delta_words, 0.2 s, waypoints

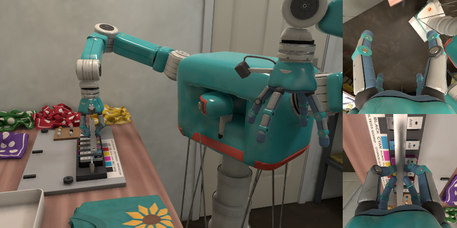R -255 375 951, 1 100 0, -87 1 49, 23, tips 0 -18 122, 19 0 123, 0 19 122, -18 0 123. L 216 188 524, 0 100 -1, -64 1 77, 126, tips 0 73 123, 73 0 123, 0 -73 123, -73 0 123. Base. Camera 488, 1 30 95, 100 -3 0

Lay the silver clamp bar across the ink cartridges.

R left 7 down 3 near 12 tipaway 0 close 15t500518490i475500486m500475485r525500485 L down 1 tipaway 1 B499500500
